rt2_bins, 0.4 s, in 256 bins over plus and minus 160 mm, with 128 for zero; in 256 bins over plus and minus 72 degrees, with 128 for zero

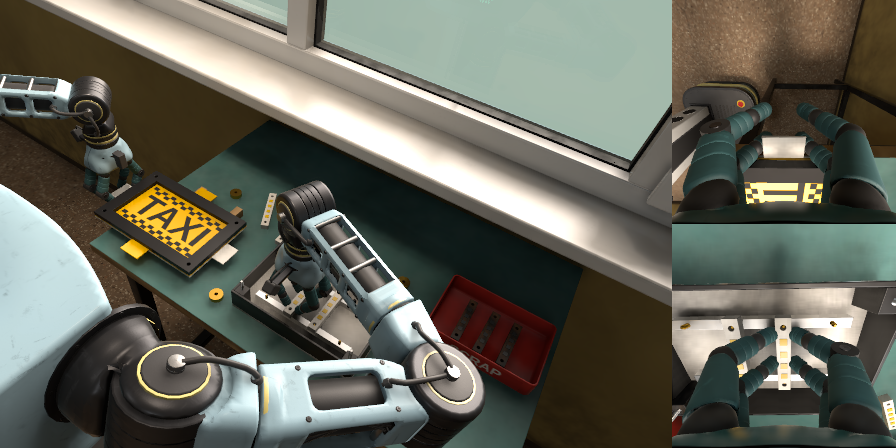R 399 -153 33, -1 0 -100, 0 100 0, 10, tips 19 -13 130, 19 12 130, -19 13 130, -19 -13 130. L 395 318 13, 0 0 -100, 100 2 0, 25, tips 19 20 131, 19 -20 131, -19 -21 131, -19 21 131. Base. Camera -11 -420 731, 62 32 -72, 55 -83 10

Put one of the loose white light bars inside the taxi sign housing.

0 128 128 128 128 128 128 207 128 110 134 128 154 140 128 154 140 128 102 140 128 128 128 128 128 128 198 128 128 128 128 128 128 128 128 128 128 128 128 128 128 128
